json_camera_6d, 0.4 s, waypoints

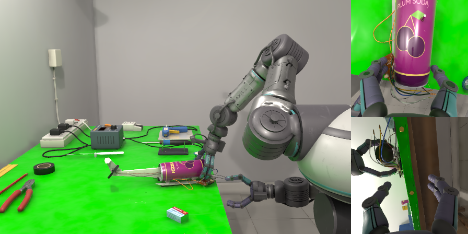R 149 203 877, -96 6 29, 9 99 12, 58, tips 0 -35 96, 8 34 97, -8 34 97. L 73 151 926, -35 90 25, -20 -34 92, 68, tips 0 40 96, 8 -39 97, -8 -39 97. Camera 370, -1 -98 -20
{"right": {"position": [0.149, 0.203, 0.877], "rotation": [0.280, -0.141, 0.950, 0.093, 0.989, 0.119], "gripper": 0.058, "thumb": [0.000, -0.035, 0.096], "index": [0.008, 0.034, 0.097], "middle": [-0.008, 0.034, 0.097]}, "left": {"position": [0.073, 0.151, 0.926], "rotation": [-0.913, -0.273, -0.303, -0.205, -0.336, 0.919], "gripper": 0.068, "thumb": [0.000, 0.040, 0.096], "index": [0.008, -0.039, 0.097], "middle": [-0.008, -0.039, 0.097]}}

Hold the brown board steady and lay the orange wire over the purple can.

{"right": {"position": [0.149, 0.203, 0.876], "rotation": [0.280, -0.141, 0.950, 0.093, 0.989, 0.119], "gripper": 0.058, "thumb": [0.000, -0.035, 0.096], "index": [0.008, 0.035, 0.097], "middle": [-0.008, 0.035, 0.097]}, "left": {"position": [0.079, 0.123, 0.917], "rotation": [-0.930, -0.285, -0.234, -0.140, -0.315, 0.939], "gripper": 0.061, "thumb": [0.000, 0.038, 0.095], "index": [0.008, -0.037, 0.097], "middle": [-0.008, -0.036, 0.097]}}
